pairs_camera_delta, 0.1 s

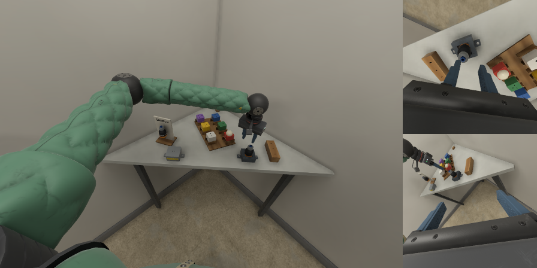R 608 195 402, -42 -13 90, 88 18 44, 110. L 237 21 740, 9 66 74, -79 -41 45, 39. Base. Camera 1528, -1 -73 -68

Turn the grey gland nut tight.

R: position x=-1 y=-1 z=-1 rotation rx=-0.1 ry=+0.1 rz=-0.1 | L: position x=-44 y=-16 z=-22 rotation rx=+9.0 ry=+5.4 rz=-5.9 | base forward=+0 left=+0 turn_left=+0.0
